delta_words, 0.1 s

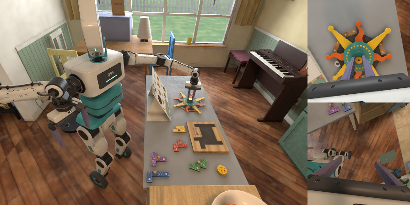R -340 597 497, 0 100 0, -49 0 -87, 128. L 355 868 1152, 0 100 0, 98 0 -18, 27. Base. Camera 917, 2 62 78, 100 -3 0

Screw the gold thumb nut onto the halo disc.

R right 0 L left 1 cw 28 close 27 B500500500
